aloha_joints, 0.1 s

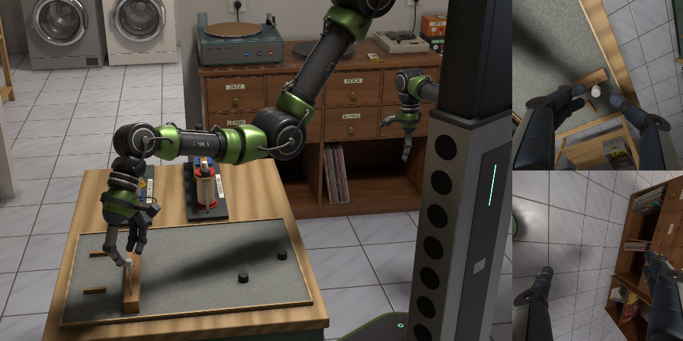R joints 15 -19 111 0 -102 0, 384 -303 820, 50 -13 -86, 83 -22 51, 126, tips 0 -75 146, 12 74 147, -12 74 147. L joints 83 31 75 -22 -73 -146, 118 844 969, 0 0 -100, -46 89 0, 34, tips 0 26 145, 12 -25 146, -12 -25 146. Torso joints 694. Base. Camera -963 1337 1717, 71 -55 -44, -62 -79 -1
[1.448, 0.539, 1.317, -0.388, -1.273, -2.540, 0.27, 0.000, 0.026, 0.145, 0.012, -0.025, 0.146, -0.012, -0.025, 0.146, 0.267, -0.324, 1.945, -0.002, -1.778, -0.006, 1.00, 0.000, -0.075, 0.146, 0.012, 0.074, 0.147, -0.012, 0.074, 0.147, 0.694, 0.000, 0.000, 0.000]

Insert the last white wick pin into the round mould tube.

[1.447, 0.529, 1.280, -0.397, -1.231, -2.517, 0.21, 0.000, 0.022, 0.145, 0.012, -0.020, 0.146, -0.012, -0.021, 0.146, 0.267, -0.324, 1.945, -0.002, -1.778, -0.006, 1.00, 0.000, -0.075, 0.146, 0.012, 0.074, 0.147, -0.012, 0.074, 0.147, 0.694, 0.000, 0.000, 0.000]
